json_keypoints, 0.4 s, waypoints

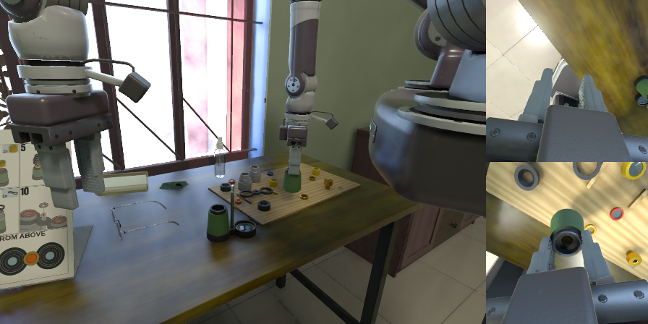R 342 -227 119, 0 0 -100, 33 -95 0, 36. L 466 292 226, 0 0 -100, 25 -97 0, 36. Base. Camera 133 481 382, 44 -84 -33, -88 -47 3
{"right": {"points": [342.9, -226.7, 239.1, 333.2, -200.8, 119.1, 351.4, -253.7, 119.2]}, "left": {"points": [466.1, 292.6, 346.1, 473.2, 265.2, 226.2, 458.9, 319.5, 226.1]}, "base": [0.0, 0.0, 0.000]}

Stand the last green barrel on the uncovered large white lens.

{"right": {"points": [380.7, -82.2, 231.6, 372.5, -60.0, 111.7, 387.6, -103.4, 111.5]}, "left": {"points": [466.3, 293.3, 345.6, 473.1, 265.6, 225.7, 458.9, 319.9, 225.5]}}
